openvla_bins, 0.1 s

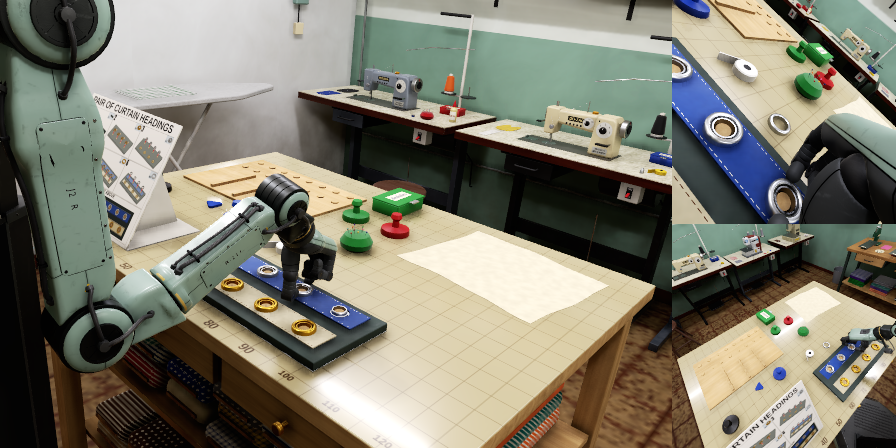R -65 132 1179, -7 92 37, 45 -31 84, 24, tips 22 26 129, 23 84 130, 8 54 77, -14 52 68. Base. Camera 595, 7 -92 -37

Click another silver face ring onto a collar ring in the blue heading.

128 126 128 128 128 128 57 128 127 128 128 129 128 128 128 128 128 128 128 128 128 128
